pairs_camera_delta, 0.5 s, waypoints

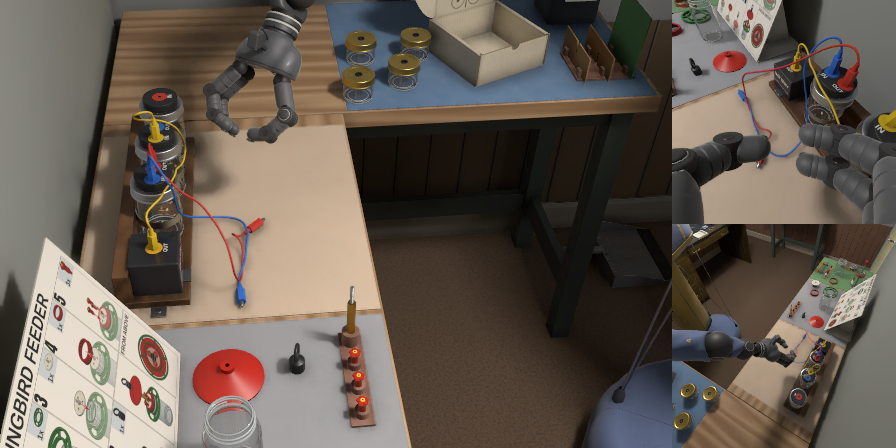R -156 -143 1354, -35 93 -4, -89 -32 34, 24, tips 0 -24 159, 15 23 160, -15 23 160. Camera 953, 1 -75 -66

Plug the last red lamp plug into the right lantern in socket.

position x=+31 y=+65 z=+31 rotation rx=+30.9 ry=+10.4 rz=-12.8 grip=+1 thumb thumb_x=+0 thumb_y=-1 thumb_z=-1 index index_x=+0 index_y=+0 index_z=+0 middle middle_x=+0 middle_y=+0 middle_z=+0
